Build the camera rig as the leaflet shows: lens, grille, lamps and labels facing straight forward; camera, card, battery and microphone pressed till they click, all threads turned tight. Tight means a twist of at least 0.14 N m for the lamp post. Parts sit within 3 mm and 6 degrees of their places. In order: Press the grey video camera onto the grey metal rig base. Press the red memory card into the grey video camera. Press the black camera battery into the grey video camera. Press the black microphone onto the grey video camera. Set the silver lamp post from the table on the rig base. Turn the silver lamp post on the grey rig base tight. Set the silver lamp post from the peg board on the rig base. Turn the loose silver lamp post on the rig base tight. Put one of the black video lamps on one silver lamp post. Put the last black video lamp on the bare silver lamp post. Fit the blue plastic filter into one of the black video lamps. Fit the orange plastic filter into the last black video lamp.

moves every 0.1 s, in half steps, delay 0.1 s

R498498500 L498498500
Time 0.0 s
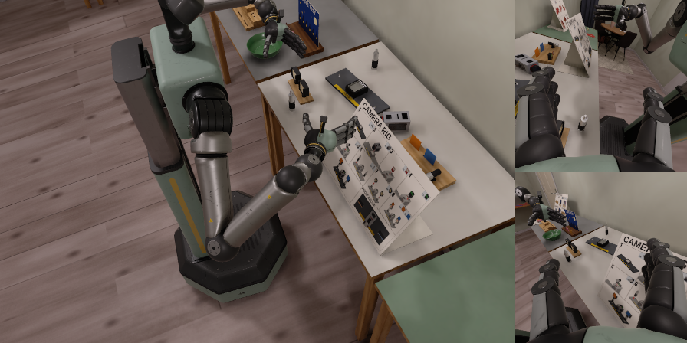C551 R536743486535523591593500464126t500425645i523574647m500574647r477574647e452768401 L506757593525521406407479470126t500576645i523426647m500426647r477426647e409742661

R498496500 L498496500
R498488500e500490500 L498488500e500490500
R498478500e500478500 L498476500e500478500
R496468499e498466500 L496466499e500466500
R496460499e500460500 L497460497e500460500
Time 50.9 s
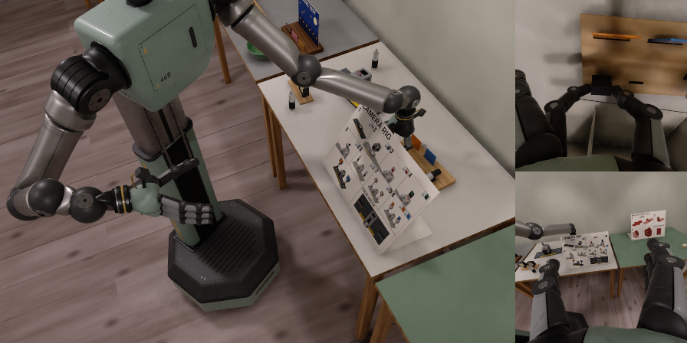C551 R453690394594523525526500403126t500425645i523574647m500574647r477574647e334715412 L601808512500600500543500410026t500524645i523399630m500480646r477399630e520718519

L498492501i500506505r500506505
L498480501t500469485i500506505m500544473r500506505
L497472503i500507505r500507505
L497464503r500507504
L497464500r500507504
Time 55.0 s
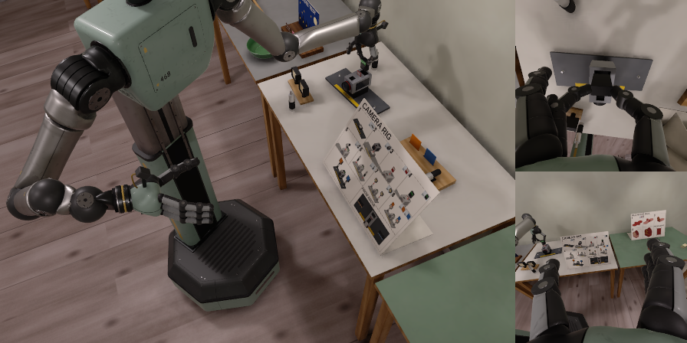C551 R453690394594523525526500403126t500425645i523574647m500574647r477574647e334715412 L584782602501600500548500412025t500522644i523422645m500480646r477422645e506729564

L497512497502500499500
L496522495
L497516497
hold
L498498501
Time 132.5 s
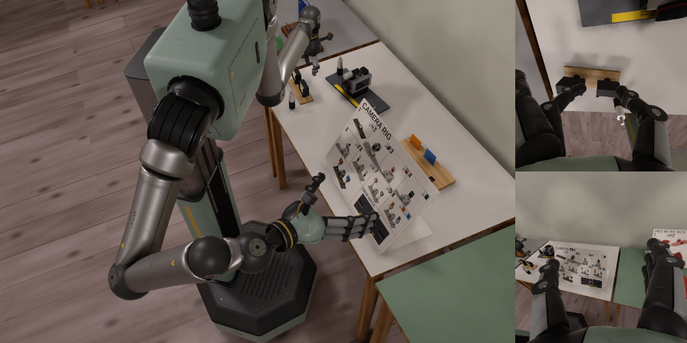C551 R533690374578522559560500420126t500425645i523574647m500574647r477574647e417715347 L527789601500600500535500406044t500532645i523397629m500470646r477397629e490744521

B520445542
B518451538
B515460532
B510472522
B505485512
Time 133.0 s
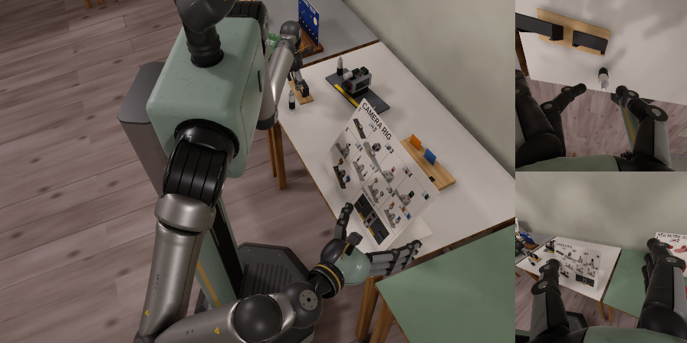C551 R547691358569522569570501429126t500425645i523574647m500574647r477574647e434715317 L511788584500600501547501412044t500532645i523397629m500470646r477397629e484744500

hold
hold
hold
hold
hold
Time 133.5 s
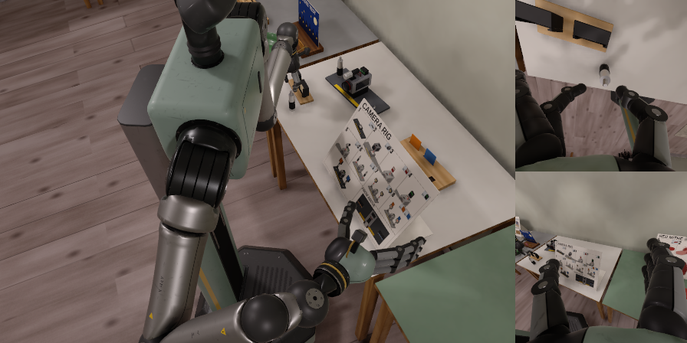C551 R547690360569523569571500429126t500425645i523574647m500574647r477574647e435715316 L510789585500600500548500412044t500532645i523397629m500470646r477397629e484744499

hold
hold
hold
hold
L496518499
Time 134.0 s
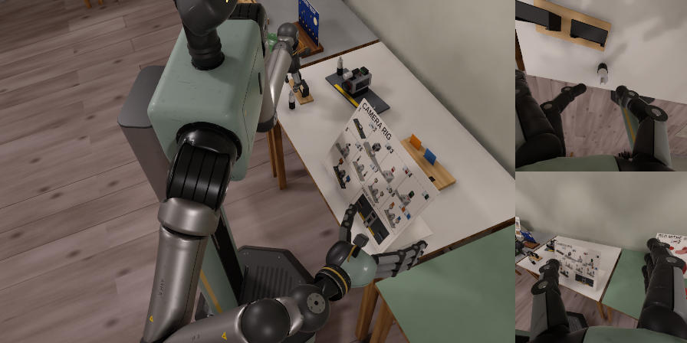C551 R547690359569523569571500429126t500425645i523574647m500574647r477574647e435715316 L510789584500600500548500412044t500532645i523397629m500470646r477397629e484744499

L495536495
L497544493
L497544496
L498542498
L498534500
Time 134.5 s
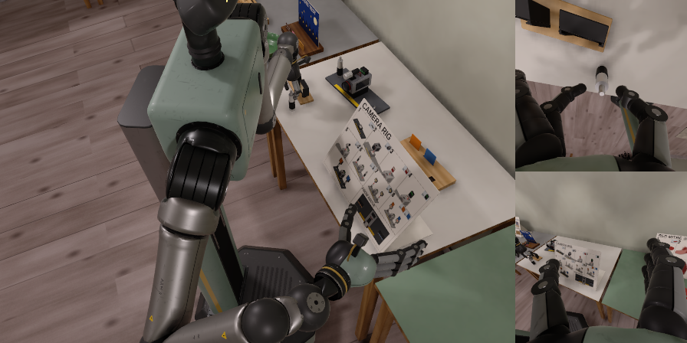C551 R547690359569523569571500429126t500425645i523574647m500574647r477574647e435715316 L509800583500600500548500412044t500532645i523397629m500470646r477397629e483744497

L500518500
hold
hold
hold
Lt500496500m500503501
Lt500493500m500506501
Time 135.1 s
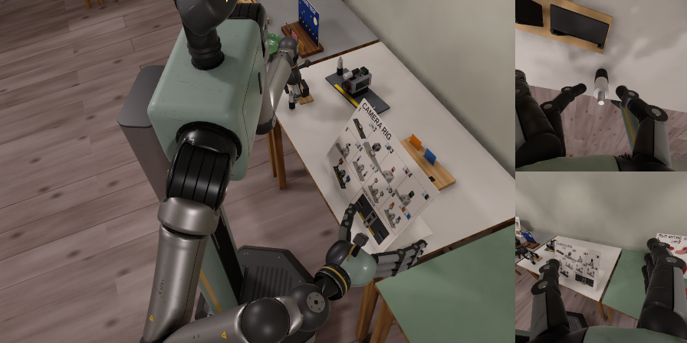C551 R547690359569523569571500429126t500425645i523574647m500574647r477574647e435715316 L509802583500600500548500412044t500532645i523397629m500470646r477397629e482744497

Lt500490500m500509500
Lt500488500m500511500
Lt500488500m500512500
Lt500496500m500503500
Lt500490497i500502502m500514495r500503502
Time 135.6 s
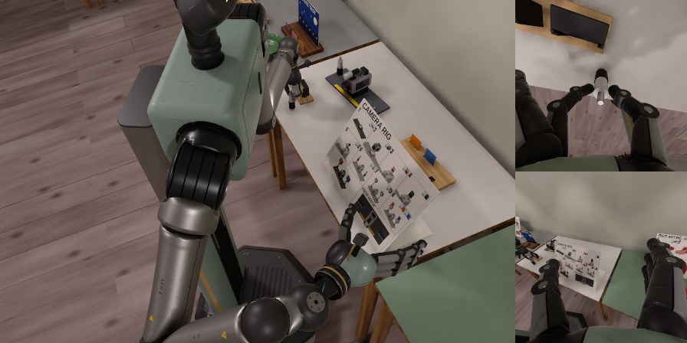C551 R547690359569523569571500429126t500425645i523574647m500574647r477574647e435715316 L509802583500600500548500412019t500519645i523397629m500482647r477397629e482744497

Lt500480491i500506505m500531484r500506505
Lt500470483m500544471r500506505
Lt500469482i500506505m500543470r500506505
L498492502t500469482i500506505m500544470r500506505
L498480500t500472485i500507505m500542473r500507505
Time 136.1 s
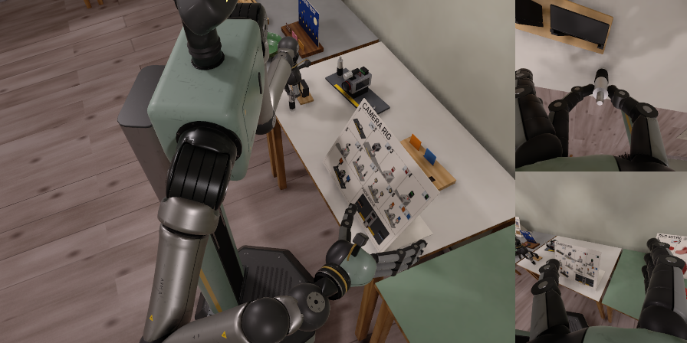C551 R547690359569523569571500429126t500425645i523574647m500574647r477574647e435715316 L509802583500600500548500412014t500516644i523404635m500484646r477405636e483744497

L498470500t500478489i500507505m500535480r500507504
L498462500t500483493i500507504m500527487r500507504
L498458502i500507504r500507504
L498464500t500480491i500507504m500532483r500507504
L498474500t500477489i500506503m500536480r500507504
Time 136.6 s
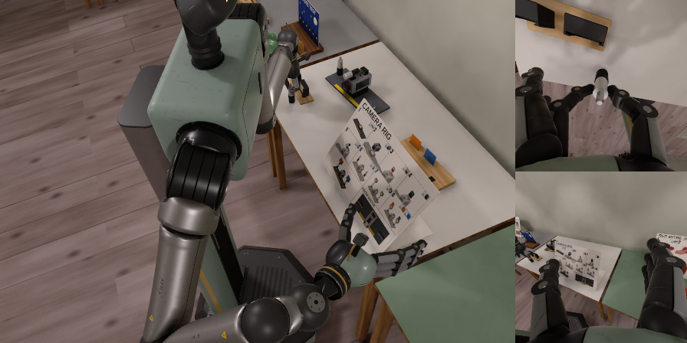C551 R547690359569523569571500429126t500425645i523574647m500574647r477574647e435715316 L509793583500600500548500412015t500517644i523414641m500484646r477415641e483744497

Lt500474487i500505502m500540476r500506503
Lt500471484m500543472
Lt500470483i500504501m500544470r500503501
hold
L510496498500502500500i500502501
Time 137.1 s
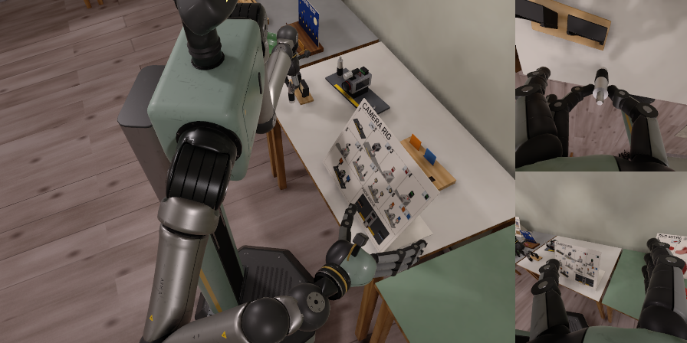C551 R547690359569523569571500429126t500425645i523574647m500574647r477574647e435715316 L509791583500600500548500412014t500516644i523422645m500484646r477422645e483744497

L529490494502506498500
L555484489506512497500
L578482483511518494500
L592482480518522490500
L595482477524526487500
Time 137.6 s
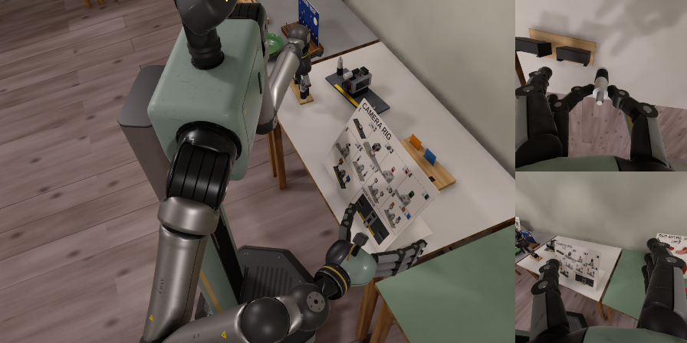C551 R547690360569523569571500429126t500425645i523574647m500574647r477574647e435715316 L524788580503600506538505408014t500516644i523423645m500484646r477423645e484744497

L594480480524530485500
L596480479520532486500
L596480481515534491500
L599480485509536496500
L599484487500536502500
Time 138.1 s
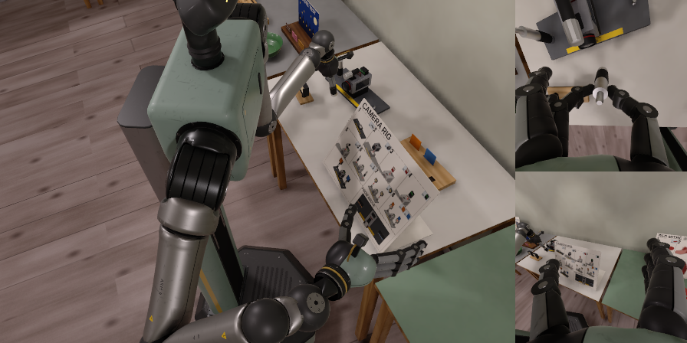C551 R547690359569522569571500429126t500425645i523574647m500574647r477574647e435715316 L554782574518596521507520402014t500516644i523423645m500484646r477423645e485744496

L600486489494536509500
L602492490489538516500
L603504494486538521500
L597516497485534519500
L591530497489530516500
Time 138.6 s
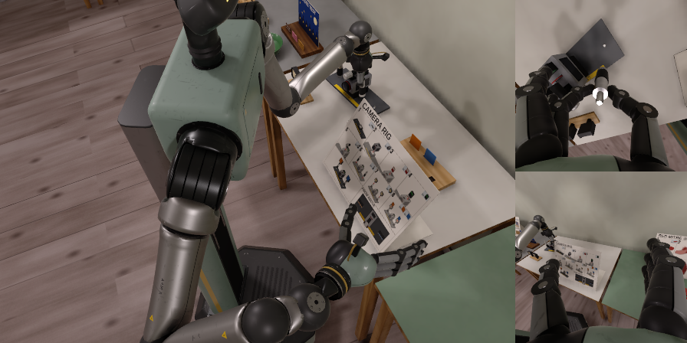C551 R547690359569523569571500429126t500425645i523574647m500574647r477574647e435715316 L579782572509599508474510404014t500516644i523423645m500484646r477423645e502740509

L567538497492522510500
L535536499497514505500
L512526498500508500500
L500510498500504498500
L498500498
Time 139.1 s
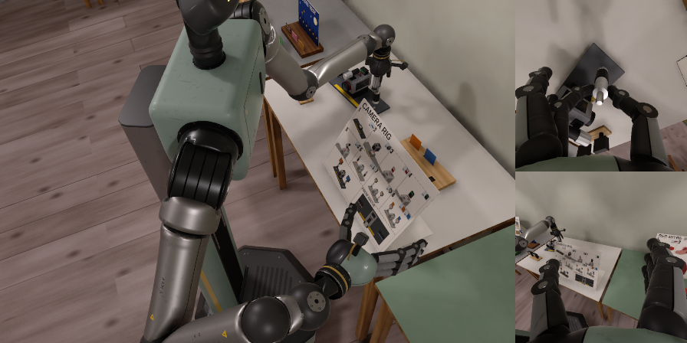C551 R547690360569523569571500429126t500425645i523574647m500574647r477574647e435715316 L591791572502600502458503409014t500516644i523423645m500484646r477423645e516733518

hold
hold
L500508500502500500500
L498518500
L498522500502500500500
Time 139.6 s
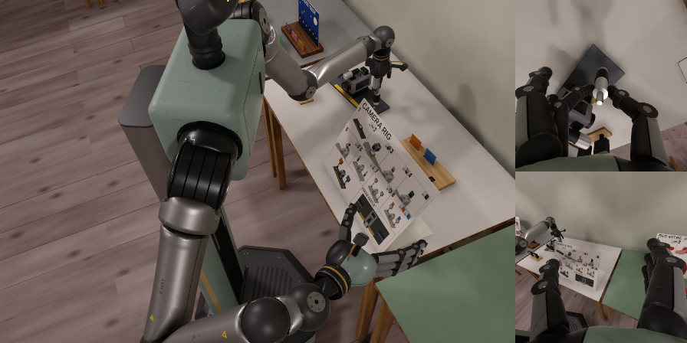C551 R547690359569523569571500429126t500425645i523574647m500574647r477574647e435715316 L592794571502600503458503409014t500516644i523423645m500484646r477423645e516733519

L498518500
L498508500
hold
L498498500
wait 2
L496500501
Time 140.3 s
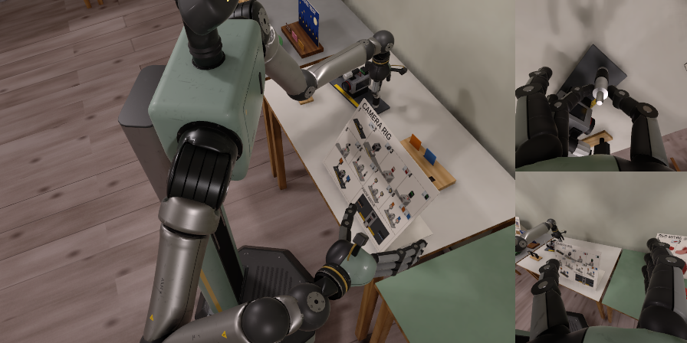C551 R547690359569523569571500429126t500425645i523574647m500574647r477574647e435715316 L592796572503600503458504409014t500516644i523423645m500484646r477423645e516733519

L496504501
L498506500
L498506500
L498506500
L498506500
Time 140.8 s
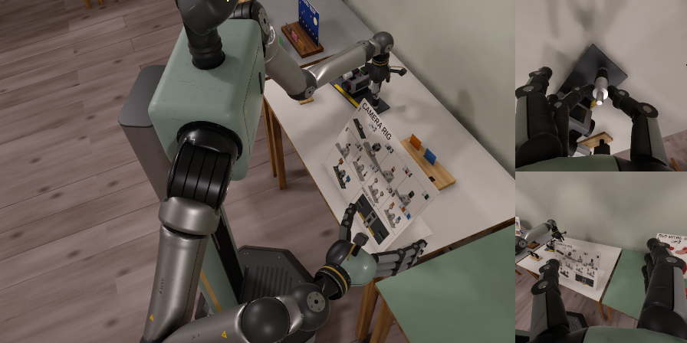C551 R547690359569523569571500429126t500425645i523574647m500574647r477574647e435715316 L591798572502600503458504409014t500517644i523423645m500484646r477423645e516733519

L500506500
hold
L498506500
hold
hold
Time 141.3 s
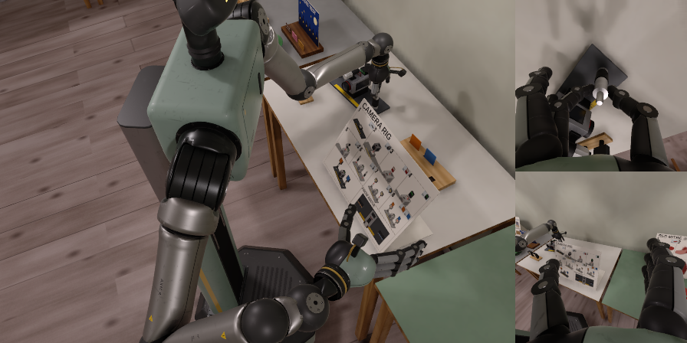C551 R547690359569522569571500429126t500425645i523574647m500574647r477574647e435715316 L591798572503600504458504409014t500516644i523423645m500484646r477423645e515733519

hold
L498504500
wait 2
L498502500500530502500t500475487m500538477
L500500500500564502500t500480491m500531484r500501500
L500500500498590500500t500484494m500526488
L500500500498604500500t500486495m500523490
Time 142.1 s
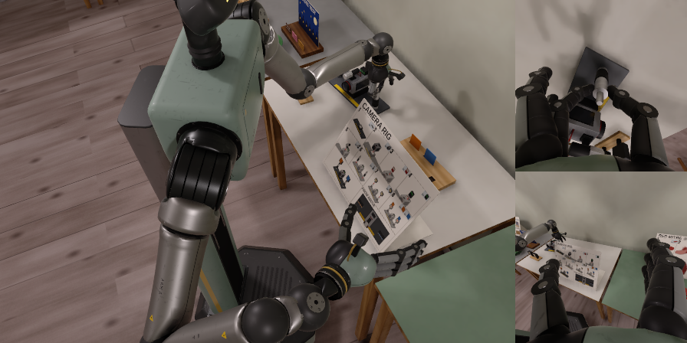C551 R547690359569523569571500429126t500425645i523574647m500574647r477574647e435715316 L591798572503600502425504434015t500517644i523423645m500484646r477424645e516732521

L500500498500610500500t500487495m500520491r500499500
L500500498498610500500t500489496m500517493
L499500496498610500500t500490496m500515494
L499500496498610500500t500491497m500514495
L497500496498608500500m500513495
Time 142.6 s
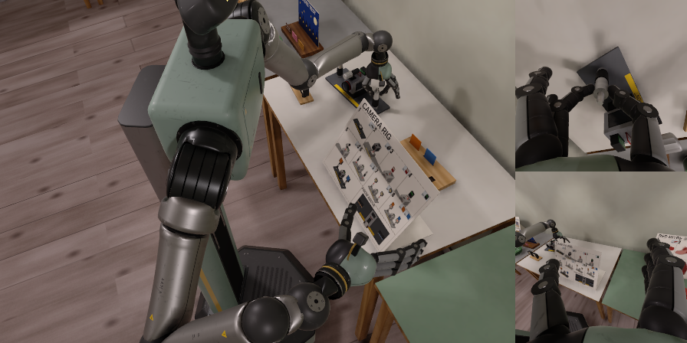C551 R547690360569523569571500429126t500425645i523574647m500574647r477574647e435715316 L592798572503600498405503531016t500518644i523423645m500484646r477422645e518727529

L497500496498608500500t500491497
L497500496498612500500
L497500494498610498500m500512496
L497500494498612498500
L497500494498610500500
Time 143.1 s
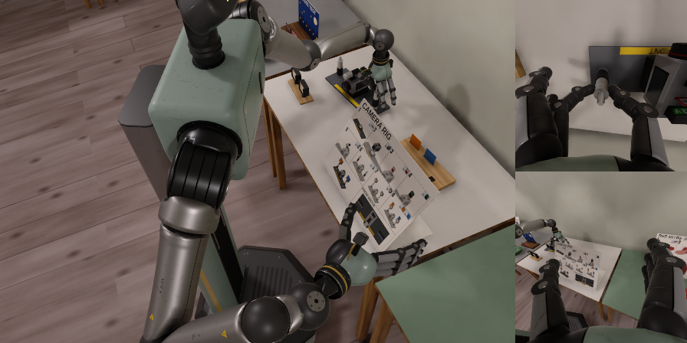C551 R547690360569523569571500429126t500425645i523574647m500574647r477574647e435715316 L592798572500600496479504598016t500519645i523423645m500485646r477422645e522718540

L497502494498608500500
L497502494498608500500
L497500494498610500500t500491497m500509496
L497502494498610500500m500509497e509484506
L497502493500610498500m500508497
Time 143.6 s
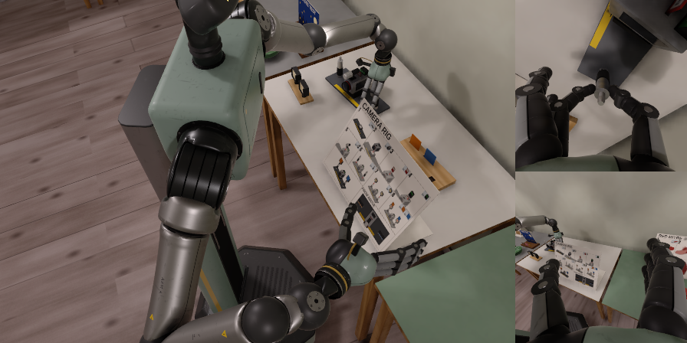C551 R547690360569523569571500429126t500425645i523574647m500574647r477574647e435715316 L592798572495600498573505568016t500519645i523423645m500485646r477422645e527710545

L495502493500612498500m500509497
L495502495498610500500
L497502493498604500500
L495500493500564500500
hold
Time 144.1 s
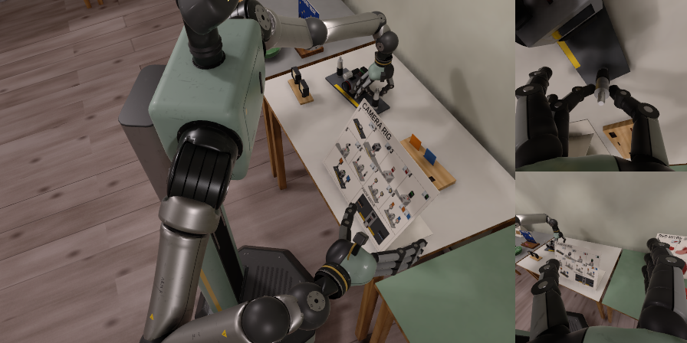C551 R547690360569523569571500429126t500425645i523574647m500574647r477574647e435715316 L592798572495600502599505485017t500519645i523423645m500485646r477422645e527707548

L495500495500504500500
hold
hold
L498500498500492500500t500492498m500507498
L498500500500488500500t500497499m500502499
